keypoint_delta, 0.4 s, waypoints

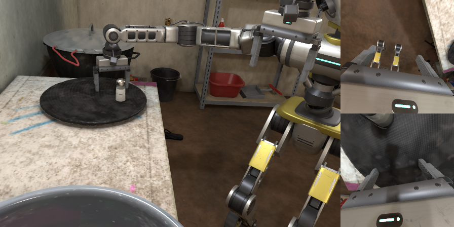R -187 485 1088, 0 100 0, -89 0 -45, 110. L 271 209 653, 0 100 0, -78 0 63, 110. Camera 522, 5 47 88, 100 -10 0

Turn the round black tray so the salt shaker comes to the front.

R479511511479500536516500468 L498501501500500499500499499
